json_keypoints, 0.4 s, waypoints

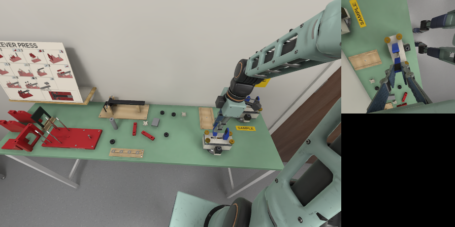R 403 63 183, -3 9 -100, -97 -23 1, 19. Base. Camera -7 157 712, 61 18 -77, 29 -96 0
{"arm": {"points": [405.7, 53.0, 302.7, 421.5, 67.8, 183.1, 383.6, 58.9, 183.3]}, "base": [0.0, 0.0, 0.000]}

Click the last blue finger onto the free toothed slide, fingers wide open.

{"arm": {"points": [405.3, 48.3, 299.7, 416.9, 62.3, 180.2, 387.6, 55.7, 180.3]}}
